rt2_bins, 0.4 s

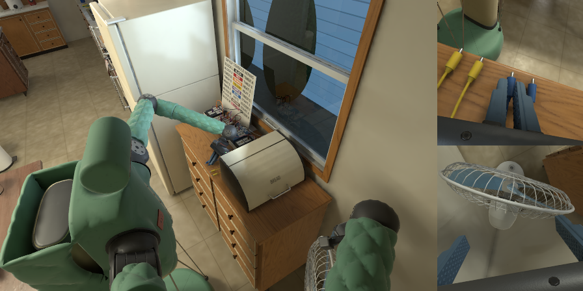R 622 -394 428, 0 0 -100, 0 100 0, 110. L 448 468 26, -66 -22 -72, -32 95 1, 9. Base. Camera 279 -584 1142, 15 72 -68, 95 -29 -9

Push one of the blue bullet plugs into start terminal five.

0 127 128 128 128 128 128 0 144 133 157 153 83 135 254 128 128 128
